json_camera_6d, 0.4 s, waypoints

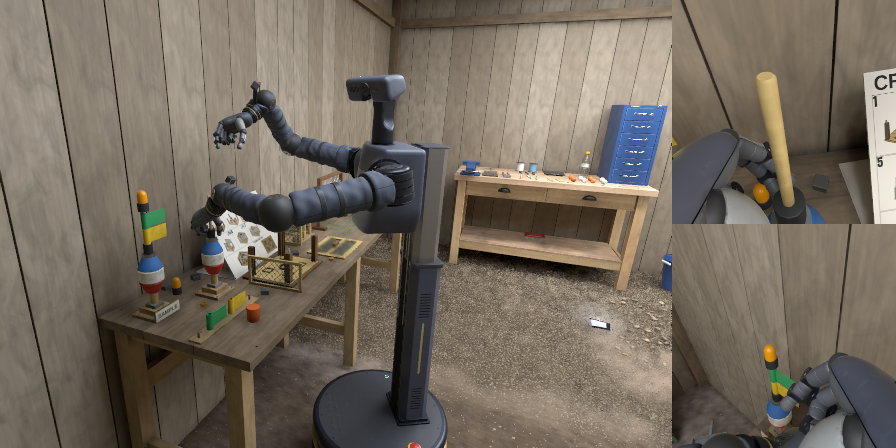R -343 -252 1267, 2 92 -39, -100 0 -5, 33, tips 15 14 124, 15 79 125, 7 44 74, -10 40 66, -21 39 60. L -433 28 1375, 6 69 72, 99 7 -14, 39, tips 15 -20 124, 24 -73 126, 7 -74 125, -10 -40 64, -22 -40 56. Base. Camera 1428, 2 -96 -29
{"right": {"position": [-0.343, -0.252, 1.267], "rotation": [0.051, -0.395, -0.917, -0.999, -0.004, -0.054], "gripper": 0.033, "thumb": [0.015, 0.014, 0.124], "index": [0.015, 0.079, 0.125], "middle": [0.007, 0.044, 0.074], "ring": [-0.010, 0.040, 0.066], "little": [-0.021, 0.039, 0.060]}, "left": {"position": [-0.433, 0.028, 1.375], "rotation": [0.146, -0.716, 0.683, 0.988, 0.065, -0.142], "gripper": 0.039, "thumb": [0.015, -0.020, 0.124], "index": [0.024, -0.073, 0.126], "middle": [0.007, -0.074, 0.125], "ring": [-0.010, -0.040, 0.064], "little": [-0.022, -0.040, 0.056]}, "base": [0.000, 0.000, 0.000]}

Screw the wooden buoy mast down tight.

{"right": {"position": [-0.344, -0.252, 1.267], "rotation": [0.051, -0.395, -0.917, -0.999, -0.004, -0.054], "gripper": 0.033, "thumb": [0.014, 0.014, 0.124], "index": [0.015, 0.079, 0.125], "middle": [0.007, 0.044, 0.074], "ring": [-0.010, 0.040, 0.066], "little": [-0.021, 0.039, 0.060]}, "left": {"position": [-0.433, 0.026, 1.375], "rotation": [-0.364, -0.712, 0.601, 0.901, -0.106, 0.420], "gripper": 0.039, "thumb": [0.015, -0.020, 0.124], "index": [0.024, -0.073, 0.126], "middle": [0.007, -0.074, 0.125], "ring": [-0.010, -0.040, 0.066], "little": [-0.022, -0.040, 0.058]}, "base": [0.000, 0.000, 0.000]}
